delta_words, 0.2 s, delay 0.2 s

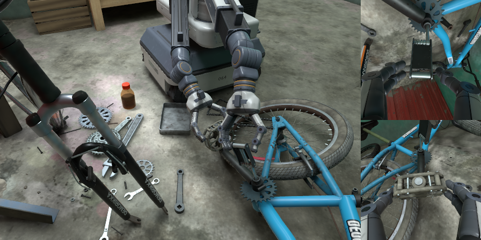R 118 614 647, 48 50 -72, -87 17 -47, 97, tips 0 -59 145, 12 55 147, -12 56 147. L 161 517 483, -10 67 -74, 78 -40 -47, 59, tips 0 38 146, 12 -38 146, -12 -38 147. Camera 821, 0 66 75, 100 0 0

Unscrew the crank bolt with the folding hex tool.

R right 1 up 1 near 2 tipaway 0 close 15t500537497i500468497m500466498 L right 1 down 1 cw 1 close 8t500498500i500503500m500503500
